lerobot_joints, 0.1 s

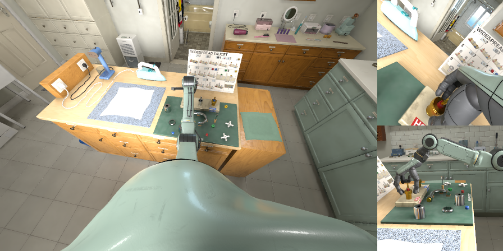R joints 12 38 75 -2 -77 3, 799 -137 83, 0 -1 -100, 97 -25 0, 46, tips 19 23 149, 30 89 150, 8 89 150, -14 49 80. Torso joints 654. Camera 99 -14 762, 55 -10 -83, -18 -98 0
{"j1.pos": 11.6, "j2.pos": 38.0, "j3.pos": 75.4, "j4.pos": -2.3, "j5.pos": -76.6, "j6.pos": 2.8, "grip.pos": 40, "thumb_x.pos": 19.1, "thumb_y.pos": 23.2, "thumb_z.pos": 149.0, "index_x.pos": 30.5, "index_y.pos": 88.9, "index_z.pos": 149.8, "middle_x.pos": 8.5, "middle_y.pos": 88.5, "middle_z.pos": 149.8, "ring_x.pos": -13.6, "ring_y.pos": 48.5, "ring_z.pos": 79.6, "t1.pos": 654.2}

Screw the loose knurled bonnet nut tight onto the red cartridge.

{"j1.pos": 15.2, "j2.pos": 39.6, "j3.pos": 72.4, "j4.pos": 11.1, "j5.pos": -76.7, "j6.pos": -17.0, "grip.pos": 40, "thumb_x.pos": 19.2, "thumb_y.pos": 22.6, "thumb_z.pos": 149.0, "index_x.pos": 30.5, "index_y.pos": 88.9, "index_z.pos": 149.8, "middle_x.pos": 8.5, "middle_y.pos": 88.6, "middle_z.pos": 149.8, "ring_x.pos": -13.6, "ring_y.pos": 48.8, "ring_z.pos": 79.4, "t1.pos": 654.2}
